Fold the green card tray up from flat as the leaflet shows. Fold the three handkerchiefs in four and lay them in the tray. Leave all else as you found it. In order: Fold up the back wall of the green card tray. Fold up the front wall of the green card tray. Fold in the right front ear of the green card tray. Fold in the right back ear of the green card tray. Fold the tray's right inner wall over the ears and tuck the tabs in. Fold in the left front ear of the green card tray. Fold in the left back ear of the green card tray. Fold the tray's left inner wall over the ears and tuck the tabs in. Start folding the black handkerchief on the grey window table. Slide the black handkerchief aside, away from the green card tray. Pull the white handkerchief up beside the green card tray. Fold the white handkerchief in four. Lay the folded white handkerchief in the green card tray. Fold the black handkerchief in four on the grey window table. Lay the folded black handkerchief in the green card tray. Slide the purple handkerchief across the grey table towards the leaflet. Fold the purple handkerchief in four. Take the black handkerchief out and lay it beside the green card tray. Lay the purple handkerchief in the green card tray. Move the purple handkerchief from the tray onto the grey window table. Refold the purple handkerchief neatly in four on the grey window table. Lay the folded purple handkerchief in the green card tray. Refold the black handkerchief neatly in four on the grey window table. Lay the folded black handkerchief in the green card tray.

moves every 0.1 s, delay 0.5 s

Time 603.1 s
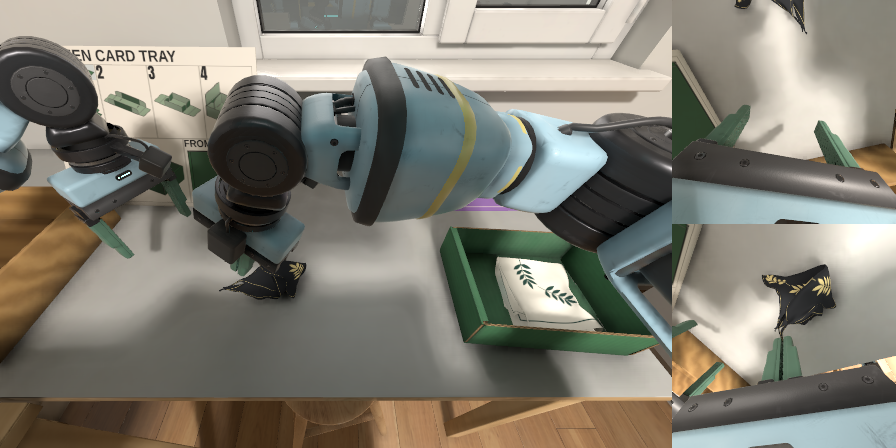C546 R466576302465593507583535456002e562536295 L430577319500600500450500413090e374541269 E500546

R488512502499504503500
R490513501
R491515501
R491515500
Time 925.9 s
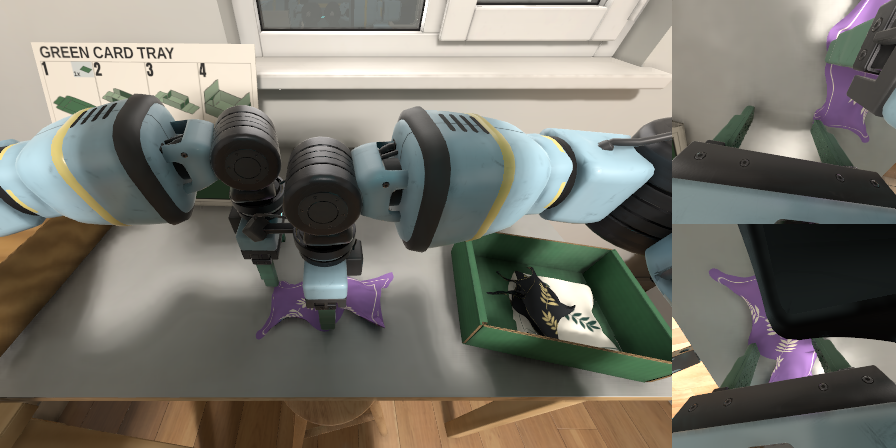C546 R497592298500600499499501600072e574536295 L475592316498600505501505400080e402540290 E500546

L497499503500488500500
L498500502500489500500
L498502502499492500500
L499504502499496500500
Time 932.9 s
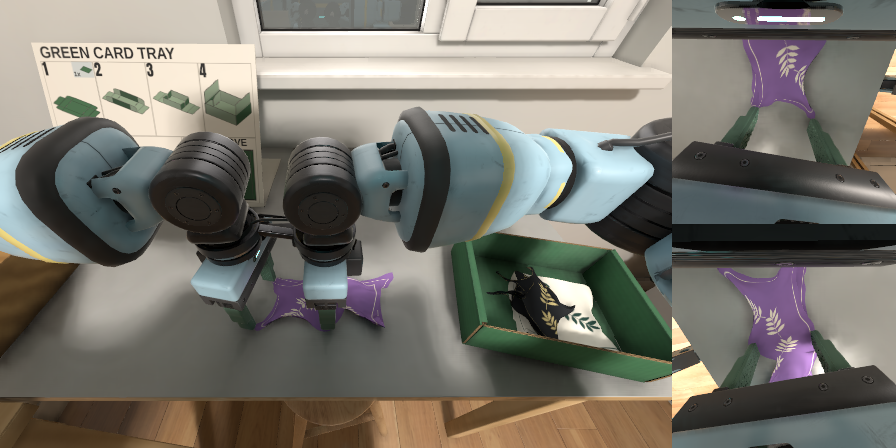C546 R497592298500600499499501600072e574536295 L471591297501600500480500402069e394542286 E500546

R501508500
R501506499
R501504499
R501501500
R501497500
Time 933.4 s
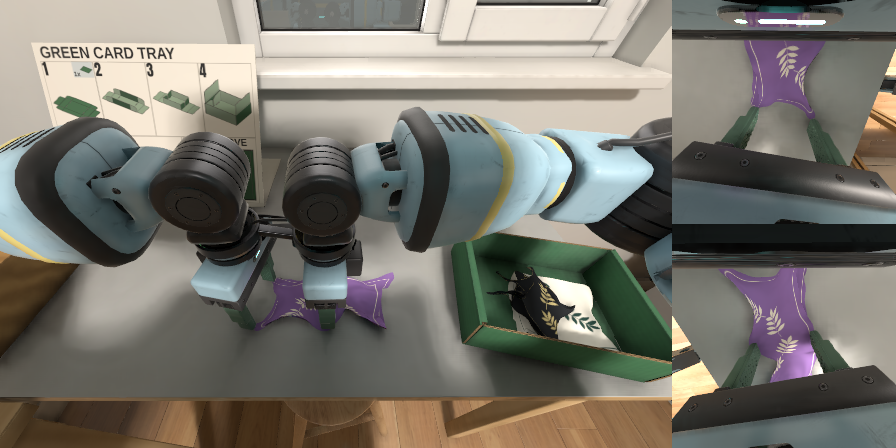C546 R497592298500600499498501600070e573536295 L471591297501600500480500402069e394542286 E500546

R500493500
R501490500500501500500
R503492501500503500500
R507496503500507500495
R512498505500511500500
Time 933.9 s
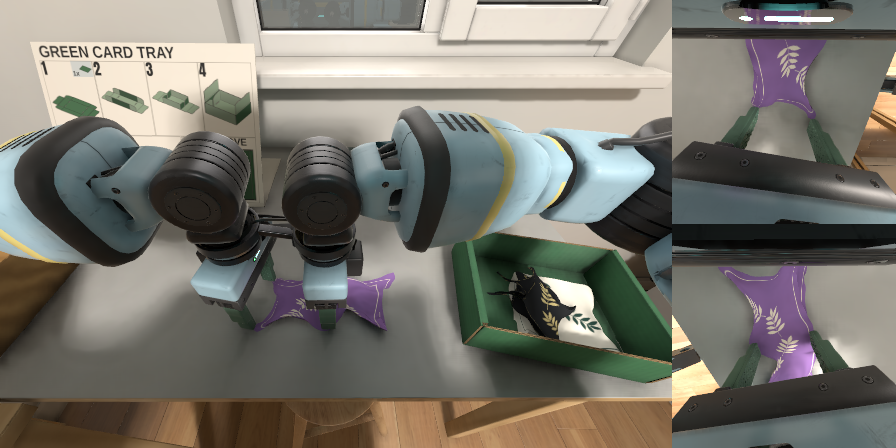C546 R497592297501600499498501600069e573536295 L471591297501600500480500402069e394542285 E500546

R515497506500514500496
R516496506500516500500
R516496506501516500496e516494496
R516497506501516500500
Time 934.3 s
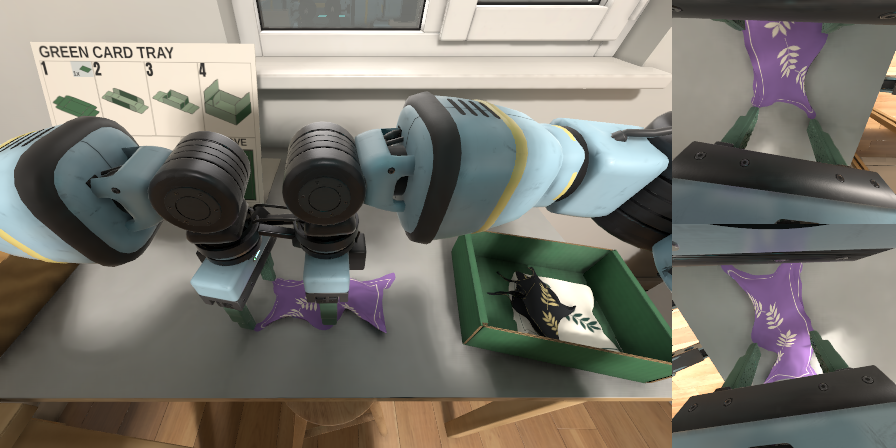C546 R498588298501600499502501600069e574534294 L471591297501600500480500402069e394542285 E500546

R516497506500516500495
R516497506500516500500
R514498506500516500494
R512499505500516500500
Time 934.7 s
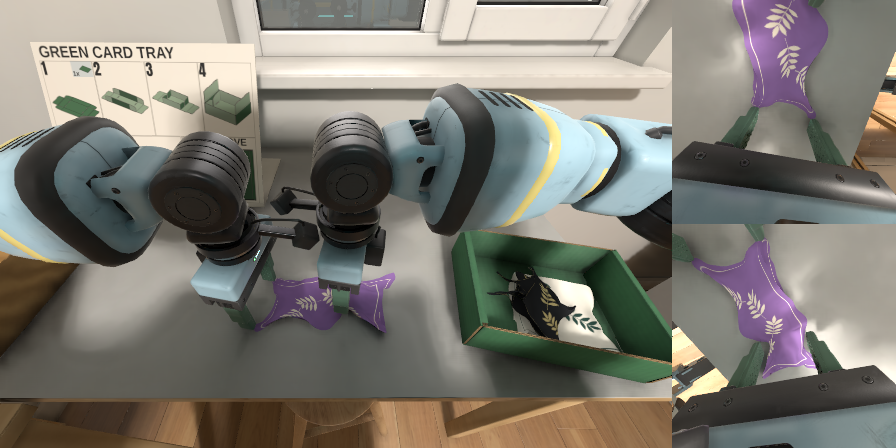C546 R504587300500600499523501597056e580534293 L471591297501600500480500402069e394542285 E500546

R511500504500516500493
R510501504500515500500 L501500501500499501500
R509501504500515500494e507497497 L502499501
R509501504500516500500e507497497 L504499500500498501500
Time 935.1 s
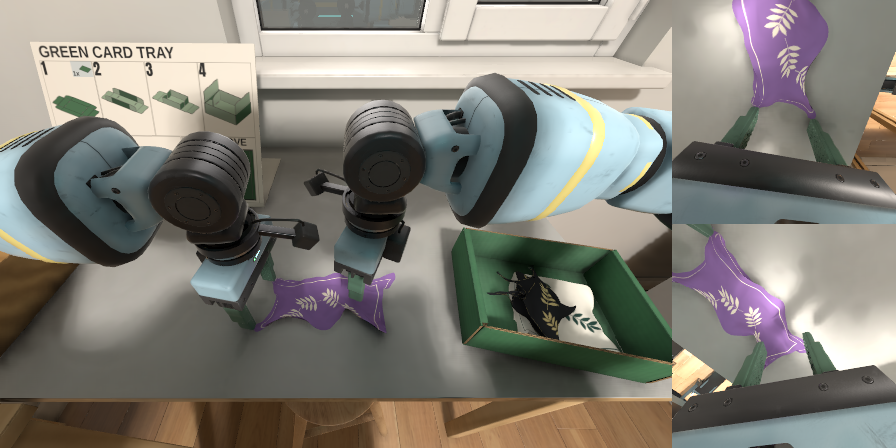C546 R511585302500600500546500589046e586532291 L471591297501600500480500402069e394542285 E500546

R509500504500516500494e507498497 L505498500500497502500
R509501504500516500500e507499497 L505498500500497502500
R509502503500515500500 L504499500500497502500
R506505502500510500500 L502501500
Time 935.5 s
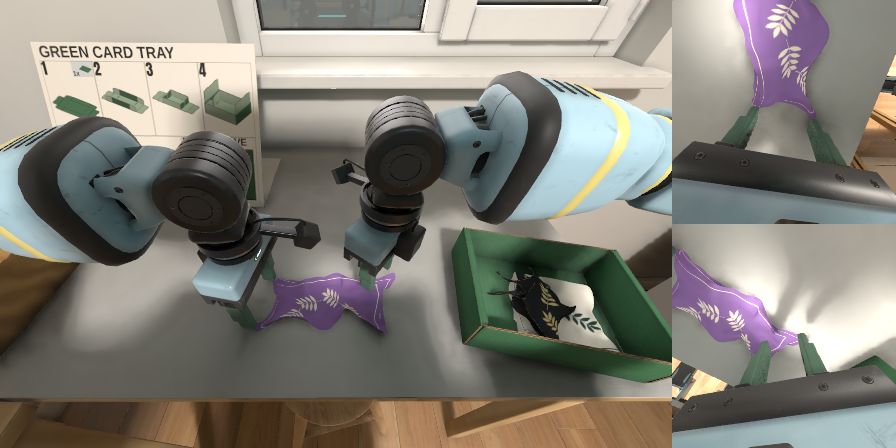C546 R516585304500600499565500576033e591532290 L472591297500600500480500402069e395542285 E500546

R503507501500505500500 L501502500
R501505501500502500500
L500501500
hold
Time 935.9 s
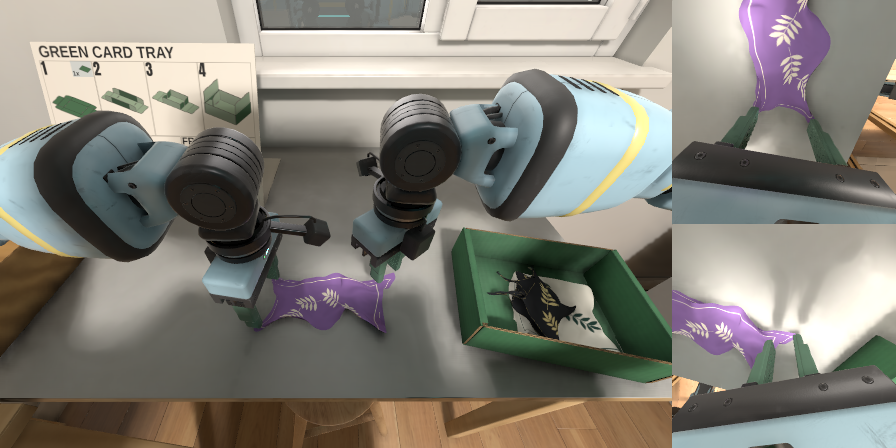C546 R519586306500600500582500557026e594531288 L473590297498600500484499401069e397541287 E500546

hold
hold
hold
R500499499
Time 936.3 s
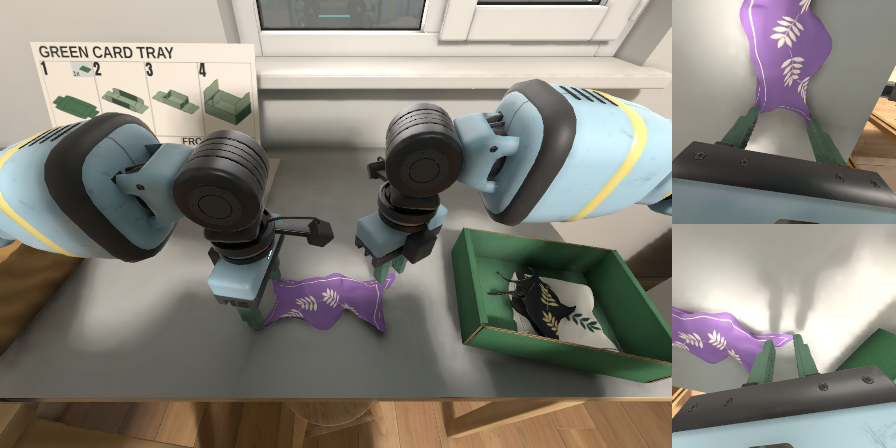C546 R521588307500600499586500551026e596532288 L474591297497600500485499401069e399541287 E500546

R501499499 L500499499
R501499499
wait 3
R498508499500503500495 L500504500501500498500
R496515498500506500500 L501508500502501497500
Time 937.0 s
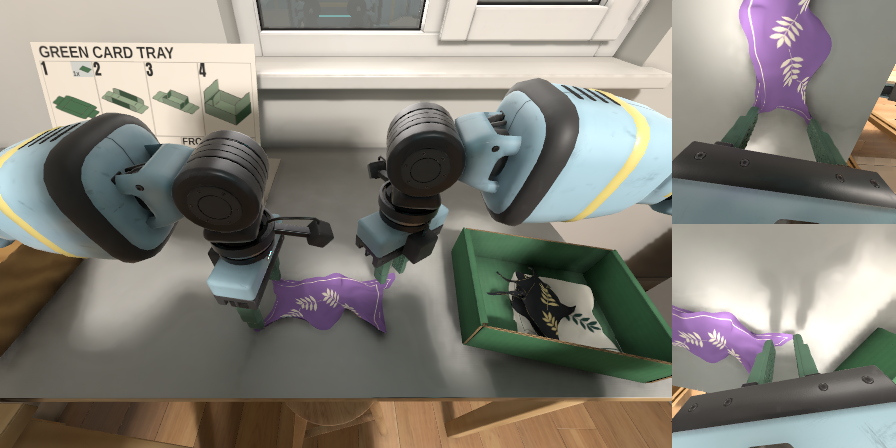C546 R521588306500600499586500551026e596532288 L474591297497600500485499401069e399541287 E500546

R497511498
L500502500
hold
hold
hold
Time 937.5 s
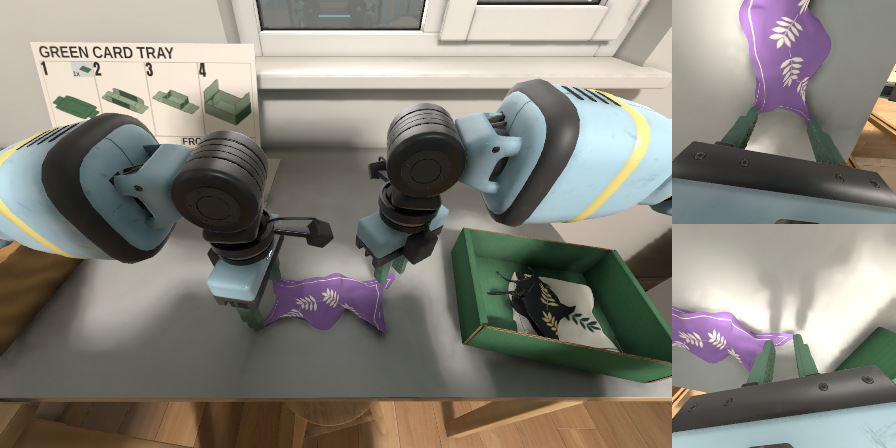C546 R521589306500600500587500550026e596533288 L474591297499600500485500401069e398541287 E500546

hold
R500502500 L500502500
R500505500 L500505500
R500507500 L500506500
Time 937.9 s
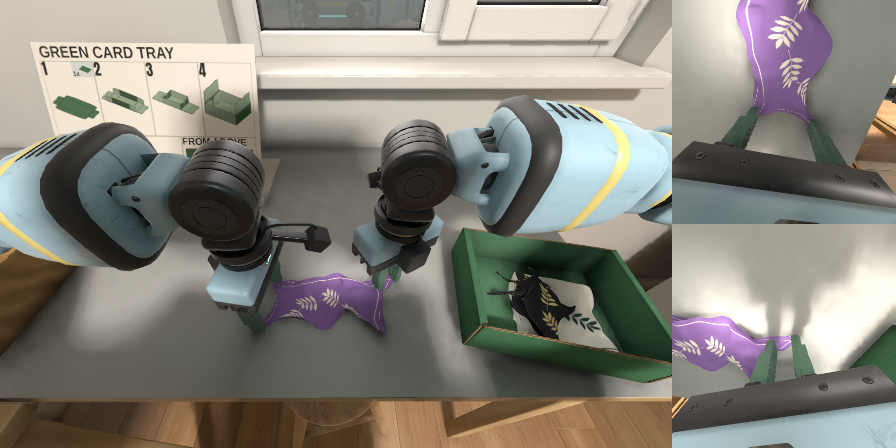C546 R520591306500600499588500547021e595534288 L474593297500600501484501401069e397543287 E500546

R500508500 L500508500
R500509500 L500508501500500500503
L500508501500500500503
L500509500500500500497
R500510500
hold
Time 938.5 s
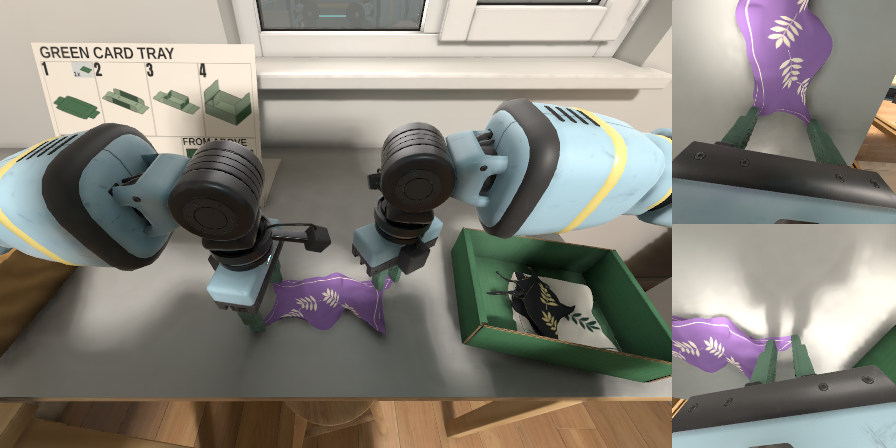C546 R520592306500600500588501547021e595535289 L474593297500600501484501401069e397543287 E500546

hold
hold
R500509500499500500500 L499509501499500501500
L499509501499500501503
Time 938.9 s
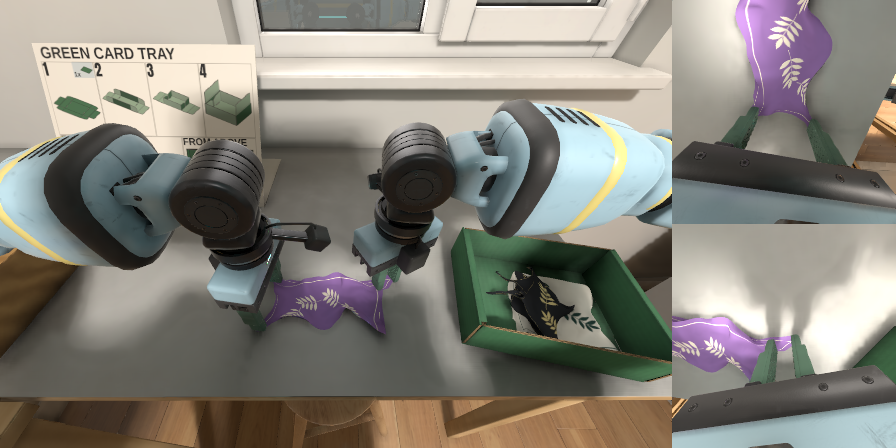C545 R520592306499600500588501547021e595535289 L474593297501600501484501401069e397543287 E500546

hold
R500509500499500500500
R500510500 L499509500
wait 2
R501510500500500500497
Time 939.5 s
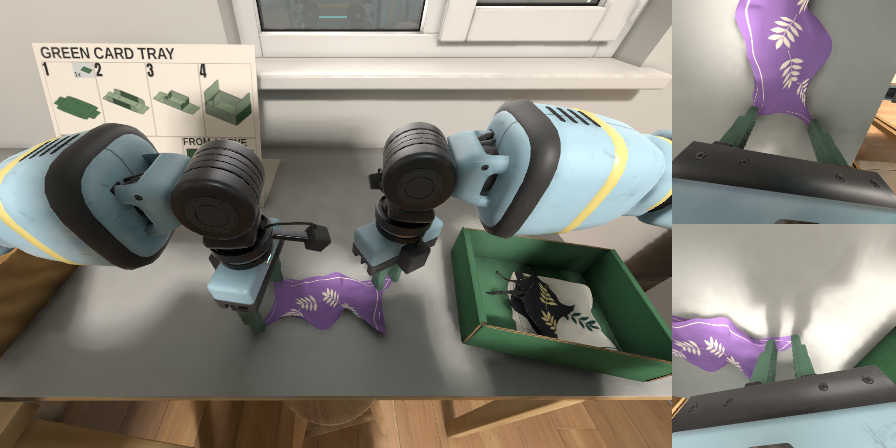C545 R520592306499600499588502547021e595535289 L474593297501600501484501401071e397543287 E500546

R501509500
R502509500499500500496
R503510501
R503510501499500499495
R504510501
R504510501499500500497
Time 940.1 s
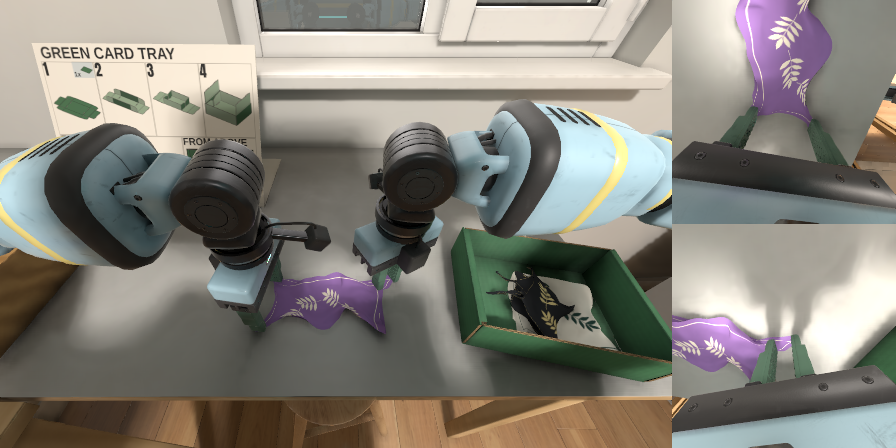C545 R520592306498600500588502547019e596535289 L474593297501600501484501401071e397543287 E500546

R504510502
R504510502499500499497
R505510502
R504510501500500499506
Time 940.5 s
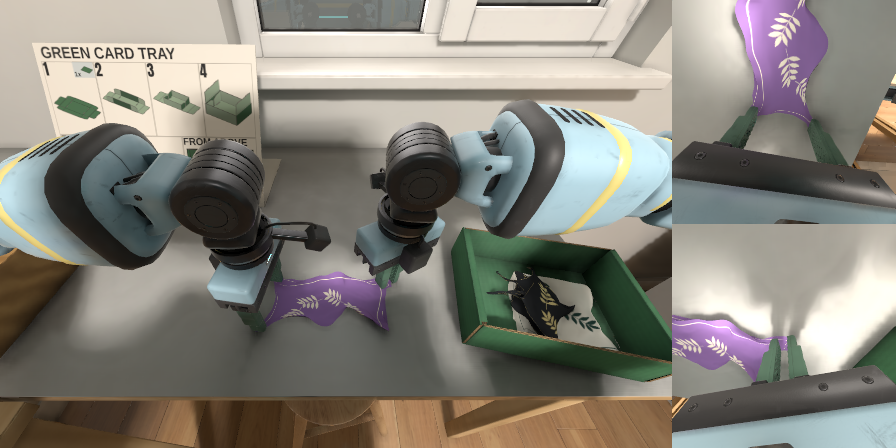C545 R520592306498600500588502547011e596536289 L474593297501600501484501401071e397543287 E500546

hold
R503510501
hold
hold
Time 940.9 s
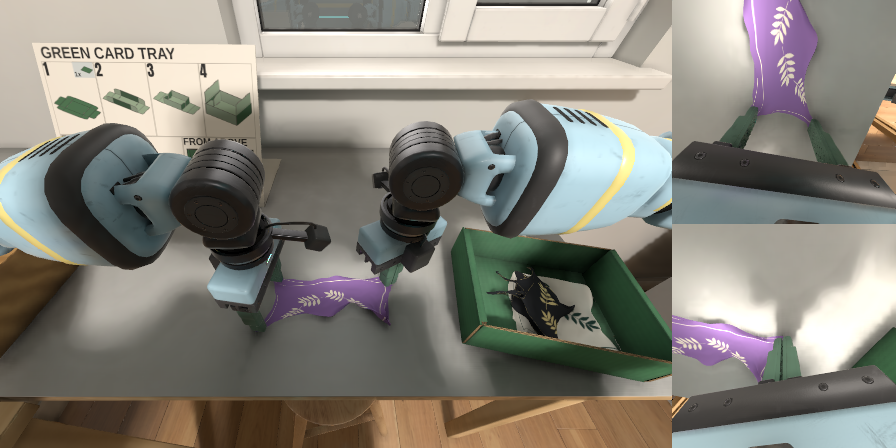C545 R521592307498600499588503547000e597536288 L474593297501600501484501401071e397543287 E500546

hold
hold
R502508501499501499500
R502506501
R501504501
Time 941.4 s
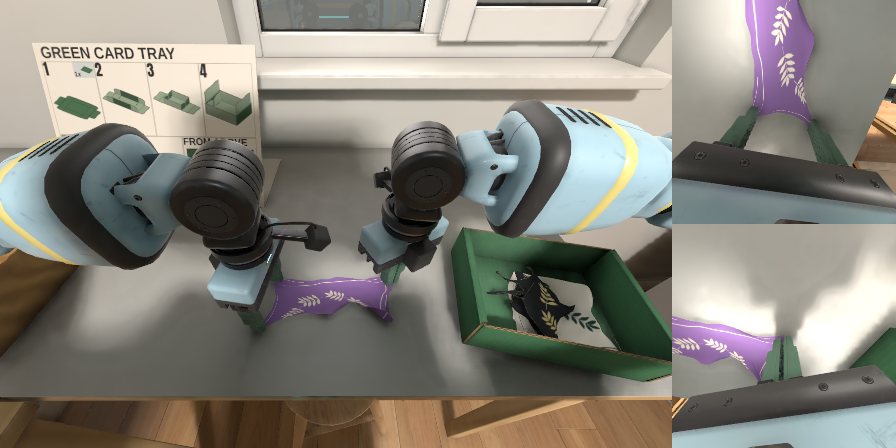C545 R522592307498600500588502547002e598536288 L474593297501600501484501401071e397543287 E500546

R501501500500500499507
R501500500
R500498501500500500506
R500496501
R500494501500500500506
R500492501
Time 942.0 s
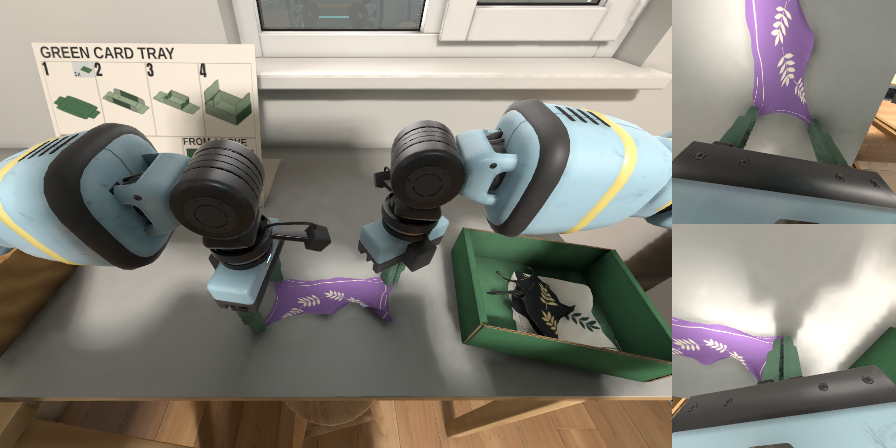C546 R522592307498600499589502546002e597536288 L474593297501600501484501401071e397543287 E500546

R499489501500499500500
R499492500500496500500
R499496499500492500507
R499498497500488499500
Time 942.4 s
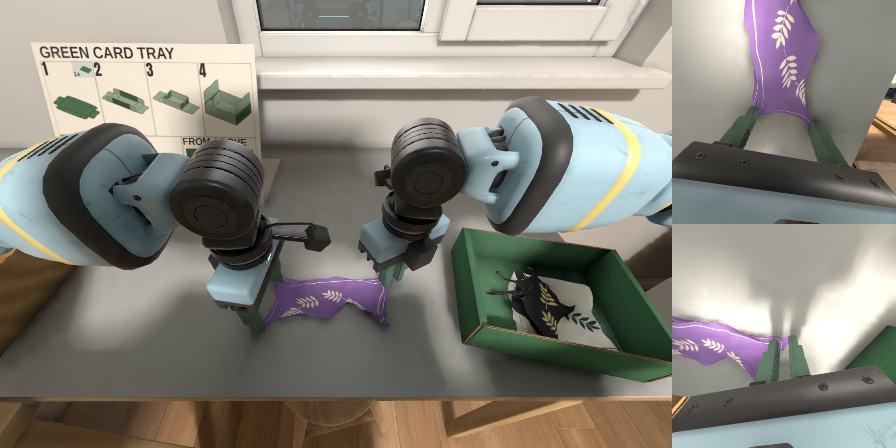C546 R522591306498600499589502546014e597535288 L474593297501600501484501401071e397543287 E500546

R499497496500484499505
R498497496500482499500
R498497496500482500506
R498497496500482500500e499497500
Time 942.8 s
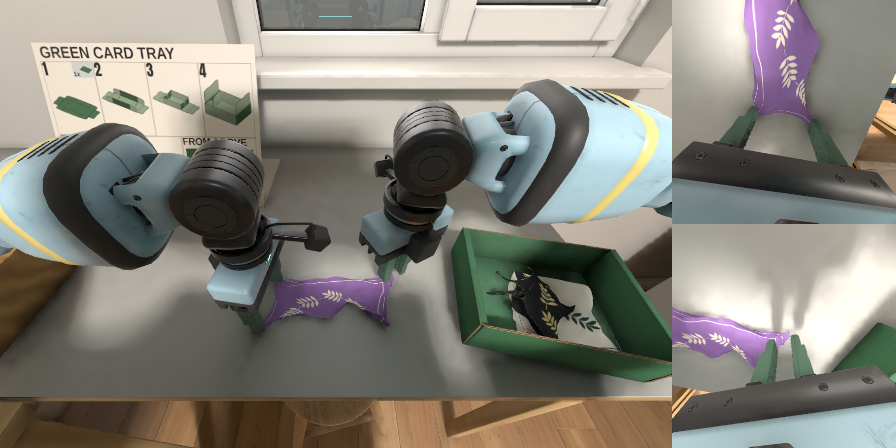C546 R522587306498600499587502548020e597533288 L474593297501600501484501401071e397543287 E500546

R499496496500482499506e499495500
R498497495500482499500e497497501
R498498495500482500509e500499500
R499499494500482500500
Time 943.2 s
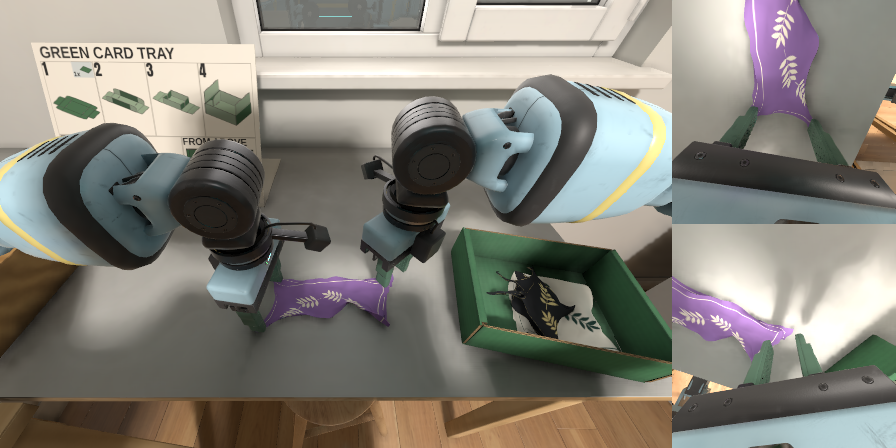C546 R521586305499600499575501567032e597533288 L474593297501600501484501401071e397543287 E500546

R499500493500482500510
R498501492500482500500 L499509500499499501497
R498500492500483500504
R499500493499486500500
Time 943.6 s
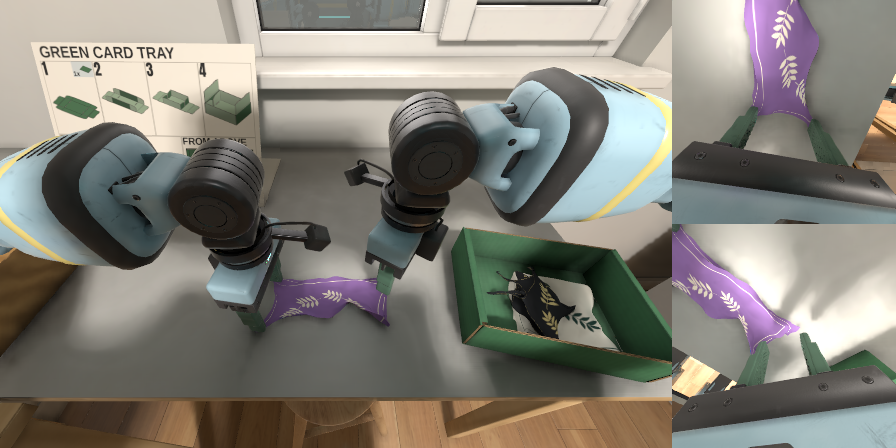C546 R521584302500600500554500584044e596532288 L474592297501600501484501401071e397543287 E500546

R499500495499490500500
R499501498500495500500
hold
L499509500499500501503
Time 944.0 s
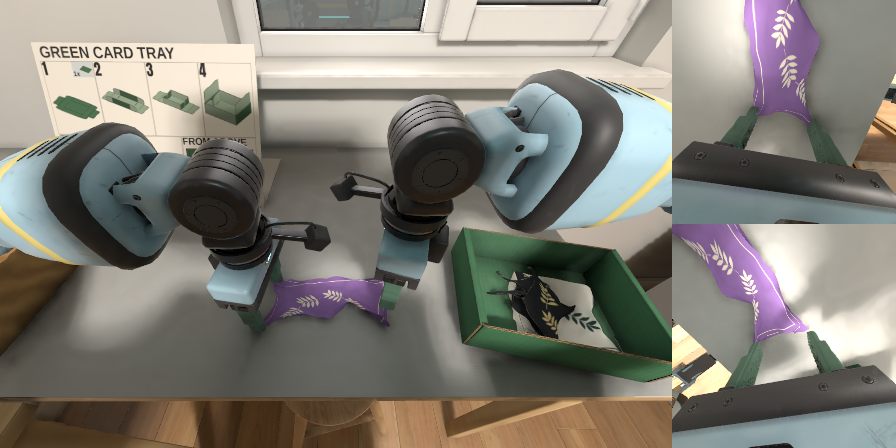C546 R520583299500600500529500596063e596532288 L474593297501600501484501401069e397543287 E500546

hold
hold
hold
hold
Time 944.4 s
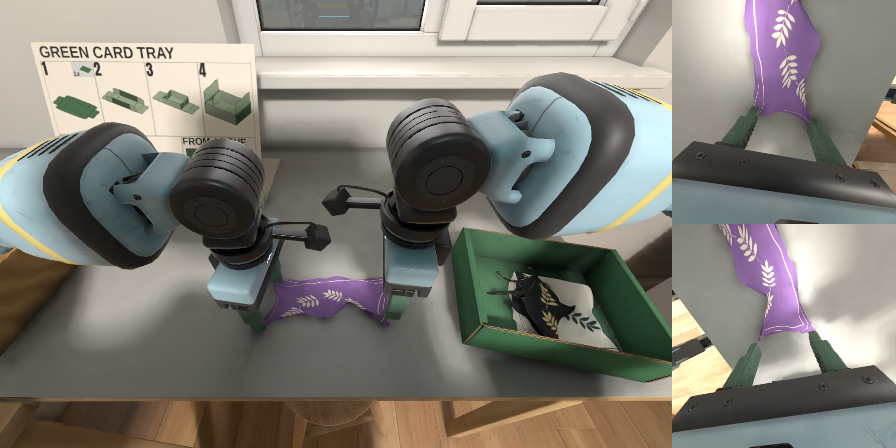C546 R520583297500600500514500599067e596533288 L474593297500600501485501401068e397543287 E500546

hold
hold
R500501502
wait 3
R499503500500501500500
R498506500500502500497
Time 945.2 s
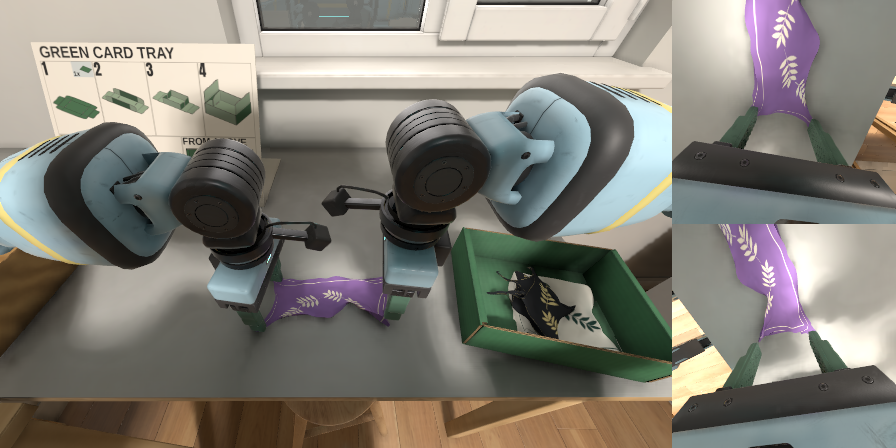C546 R520583297500600500514500599067e596533288 L474593297500600501484501401071e397543287 E500546

R498509501500503500500
R499511501500504500500
R499512501
R499512500
R500510501
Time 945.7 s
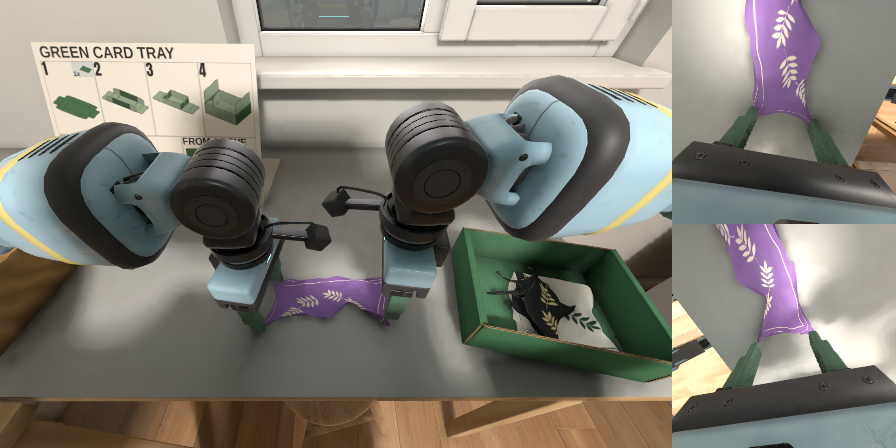C546 R520584297500600500514500599067e596533288 L474593297500600501484501401071e397543287 E500546

R500507501
R500504501
hold
hold
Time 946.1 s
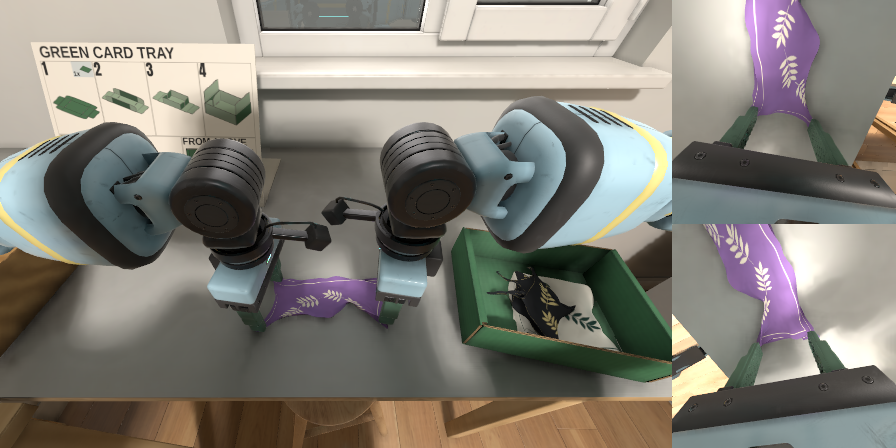C546 R519588297500600500519500598064e595535289 L474593297500600501484501401071e397543287 E500546

R500501501
R500504501 L499511500
R500506501 L499512500
R500507501 L499513500
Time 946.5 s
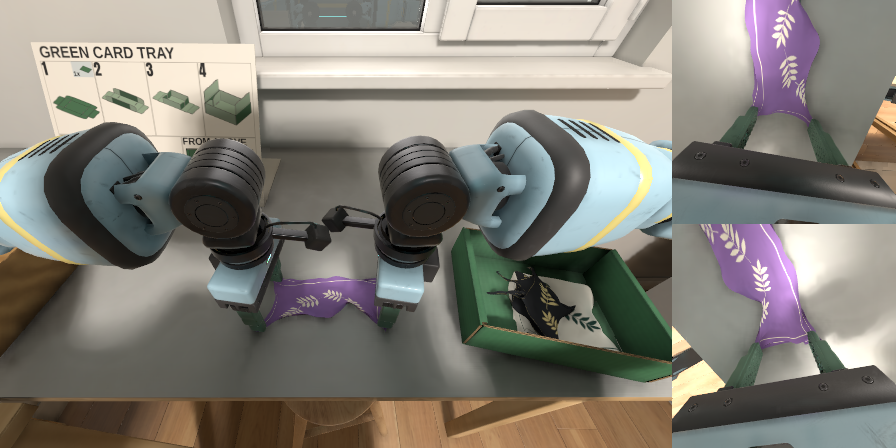C546 R519591297500600500519500598064e595537289 L474593297500600501484501401071e397543287 E500546

R500510501
R500511501 L499514500
R500512501
R500513501
hold
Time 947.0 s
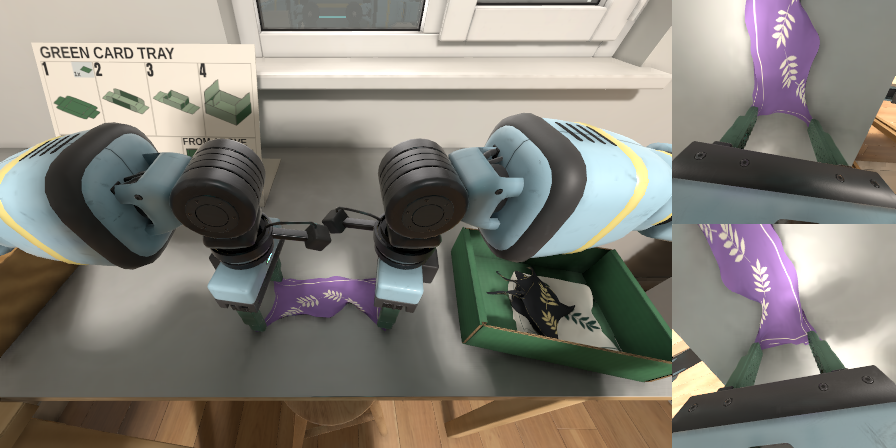C545 R519592297500600500519500598064e596538289 L474593297500600501484501401071e397543287 E500546

hold
R501513501500500499503
R501514501500499499500 L498514500
R502513501500498499505 L497514500499499501504
R503514500500497499500 L497514500499498501500
R504514499500497498504 L496514499499498501503
R505514499500496498500 L496514499499498501500
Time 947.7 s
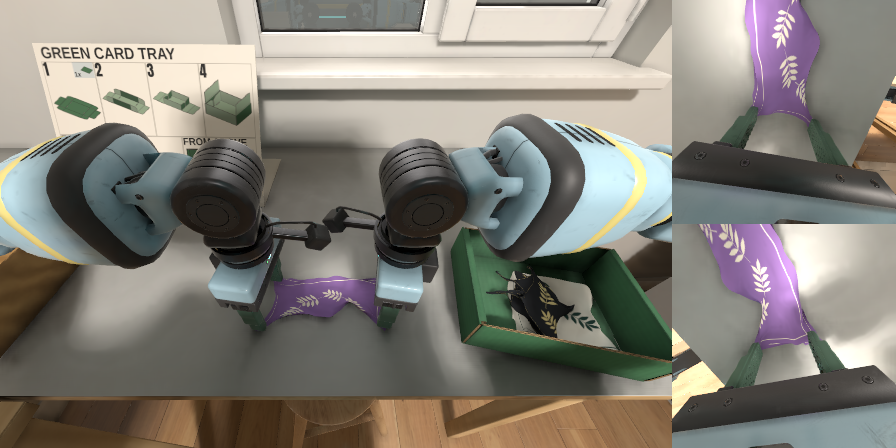C545 R519592297499600500519501598064e596538289 L474593298500600501484501401071e397543288 E500546

R505513499500496498505 L496514499499498502504
R506514499500496498500 L496514499499498502500
R506514499500497498500 L496514500499498502500
R506514500500498498500 L495514500
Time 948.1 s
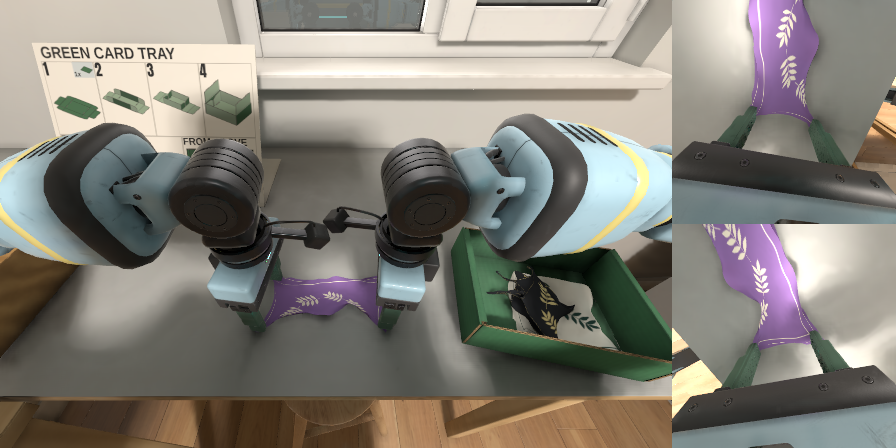C545 R519592297499600500516500599073e596538289 L474593297501600501486501401075e397543287 E500546

L496514499499499502500
R505514500500499497500
R505514500500499497503 L496514500499499502503
R505514500500499497503 L496514500499499502503
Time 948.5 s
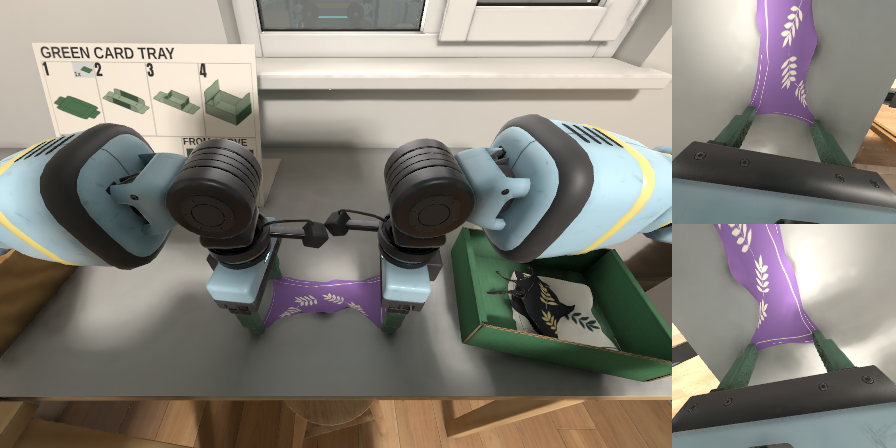C545 R520592297498600500511501599077e597539288 L474593297501600501488501401078e396543287 E500546

R504514500500500498500
hold
hold
R505514500 L496515499
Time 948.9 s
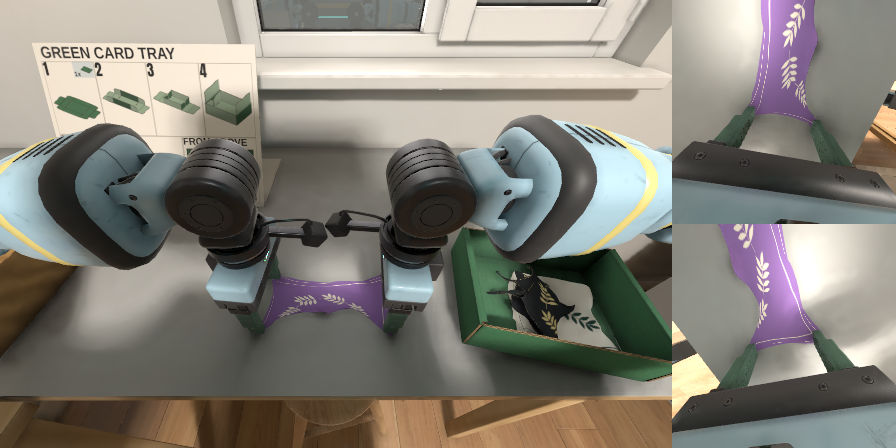C545 R520592297498600500510501600078e597539288 L474593297502600501489501401078e396543287 E500546

R506515500500499497500 L495515499
R507515500500499497504 L494516499499500502504
R508516500500498497500 L494516499
R508516500500498498505 L493516499499500502504
R508516500500498498500 L493517499
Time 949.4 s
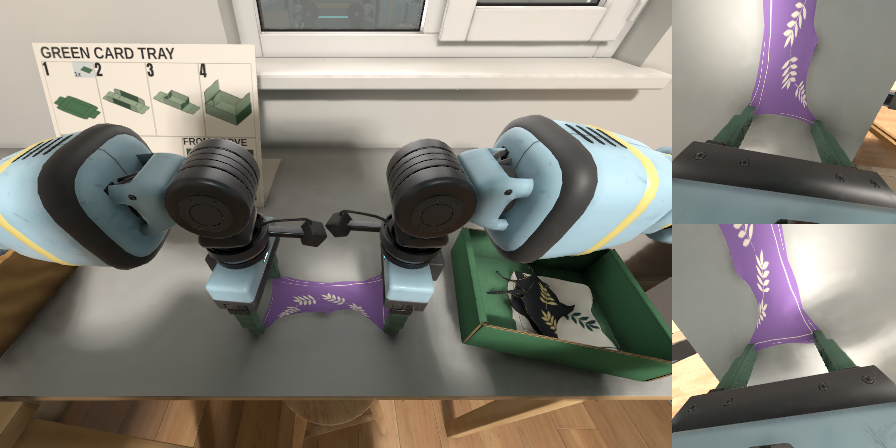C545 R520592297498600500510501600079e598539288 L473593297502600501490501401080e396544287 E500546

R508516500500498497500 L493517499499499503503
hold
hold
hold
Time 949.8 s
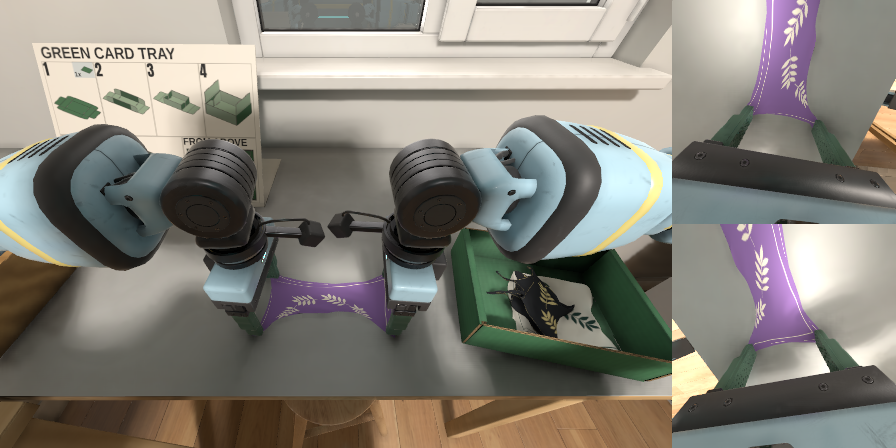C545 R521592297498600500508501600082e598539288 L473593297502600501490501401083e395544287 E500546

L494516500
L494516500499500503497
R504515500 L495515500
R503514500500499497497 L497515500
R503513500 L498514500
R502511500 L498512501
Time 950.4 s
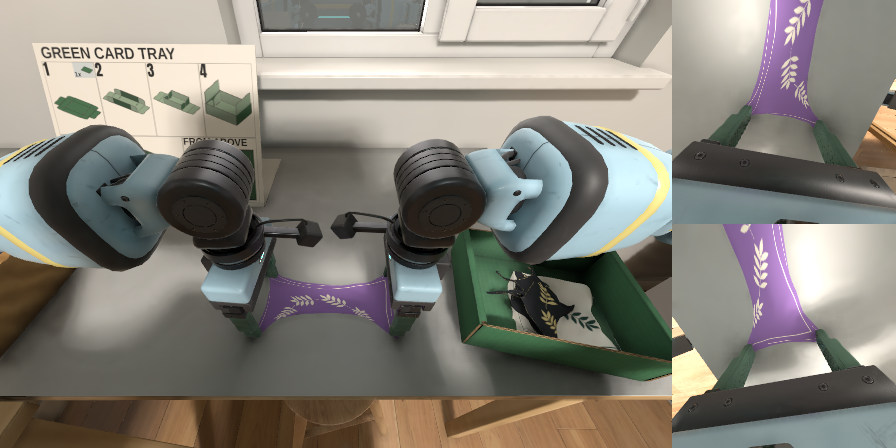C545 R522592297498600500506501600085e599539288 L472593297502600501490501400086e395544286 E500546

R502510501500500498500 L499511500
R502508501 L499510500
R502507501 L499509500
R502506501500500499503 L499508500
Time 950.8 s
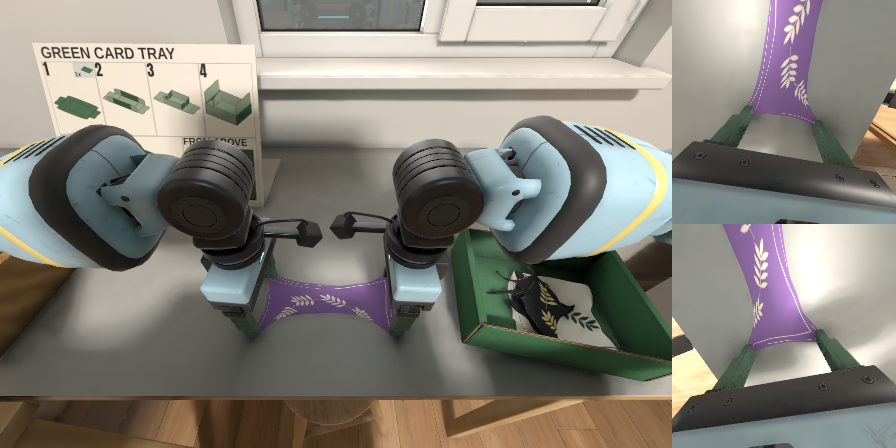C545 R522592297498600499506501600083e599539288 L472593297501600501490501400083e395544286 E500546

R502504501 L499507500
R501503501 L499505500
R501500500501500499497 L499502500
R501496500 L499499500
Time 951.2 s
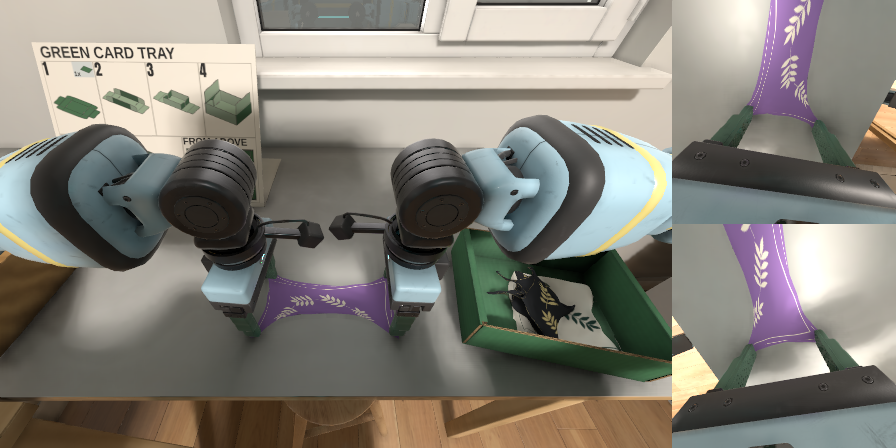C545 R522592297499600499506501600082e599539288 L472593297501600501490501400083e395543286 E500546

R500491500 L499493500
R500487500 L500488500500500500500
R500491500 L500491500
hold
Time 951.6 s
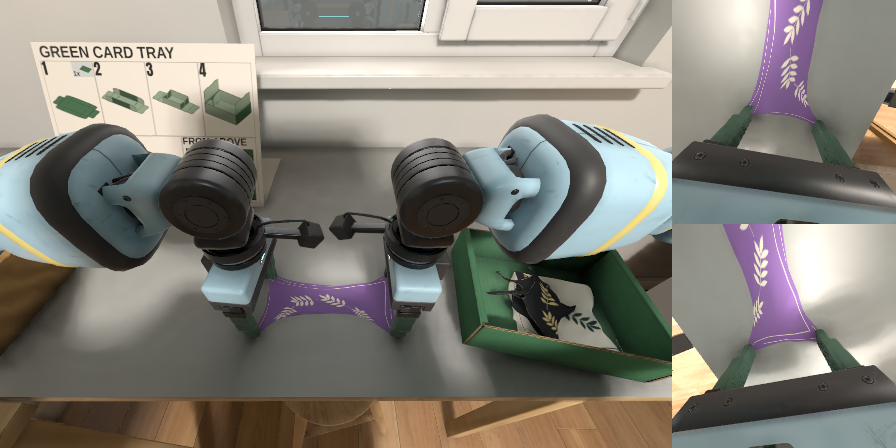C546 R522592297500600499506501600085e599539287 L472593297500600501490501400083e395543286 E500546

L500500500
R500501500499500500503
hold
R500500500500500500500
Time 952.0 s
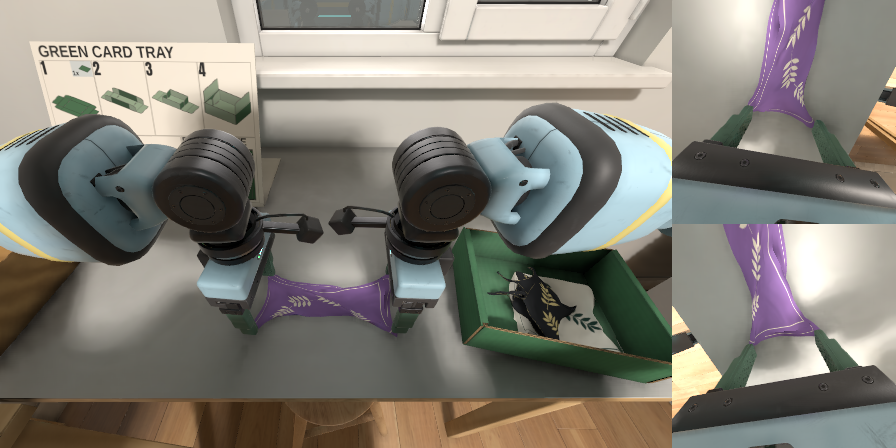C546 R522589296500600500506500600082e598536287 L472590296500600500490500400083e396542286 E500546

hold
hold
hold
R500501499
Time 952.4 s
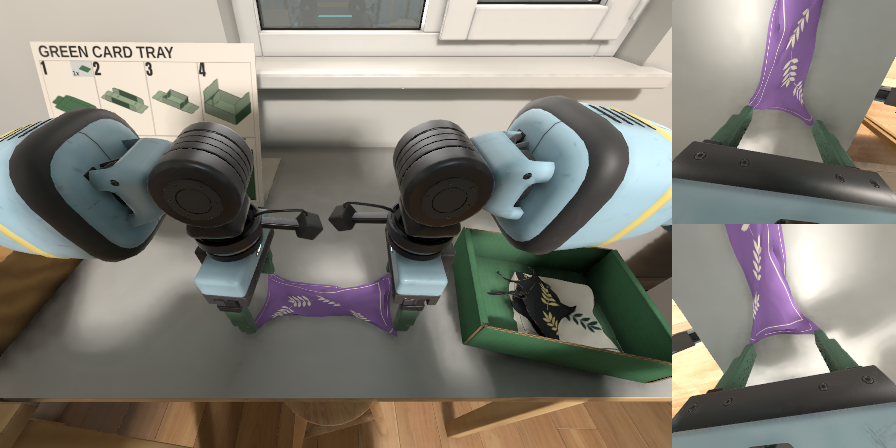C546 R522588296500600500506500600082e598536287 L472589297500600500490500400083e396541286 E500546

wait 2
R500500500
hold
R496499500500499500492
R490497501
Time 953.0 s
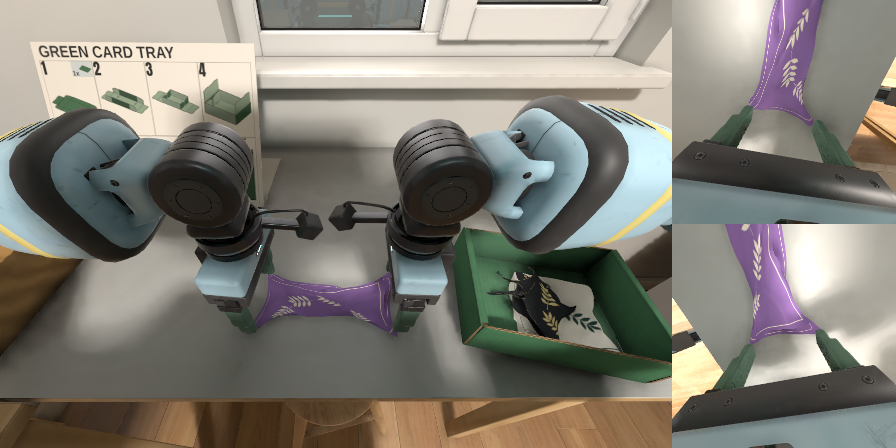C546 R522587296500600500506500600085e598536287 L472589296500600500490500400083e396541286 E500546

R482495501500498501485 L500501501500501499500
R475493501500497501500
R471493501500497501484e473493509 L500501501501501499500
R469496501500498501500e470495509 L500501500501501499500
R470501501500499501485e471500508 L500502500500501499500
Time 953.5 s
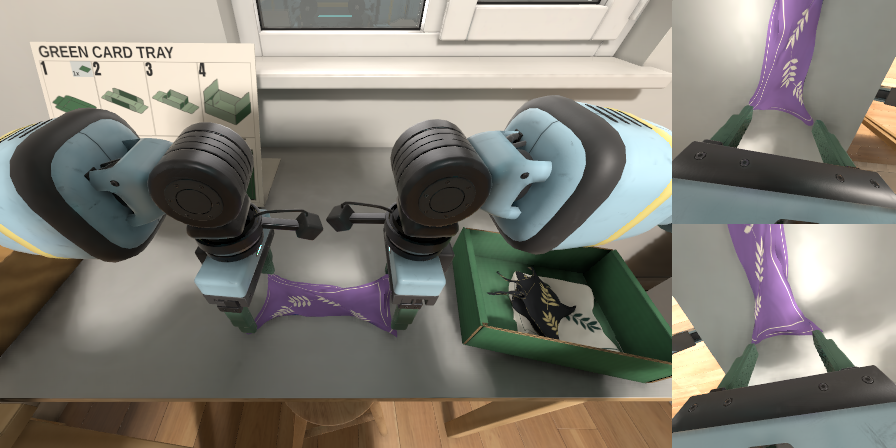C546 R521587296500600500505500600077e598536287 L472589296500600500490500400083e395541286 E500546

R470505500e470502507 L500502501
R475508500500500500497e476502505 L499502501
R484510500 L499503500
R493508500
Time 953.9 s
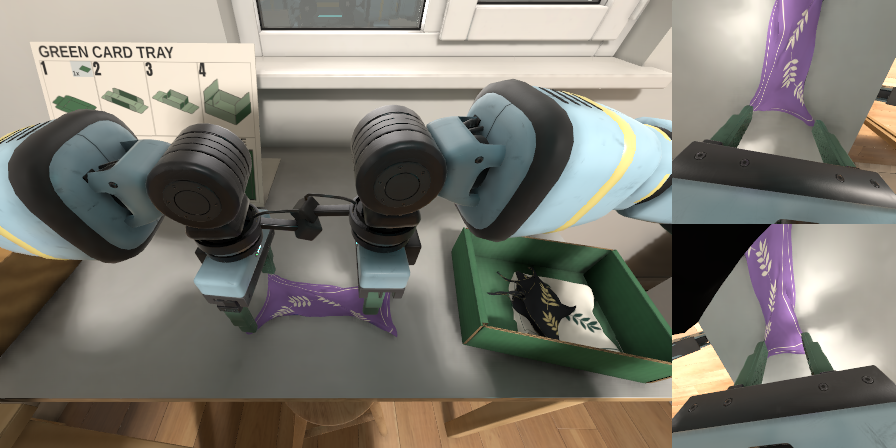C546 R510584297499600500501500600047e589534291 L472589297501600501489501401083e395542286 E500546

hold
R500501500
hold
hold
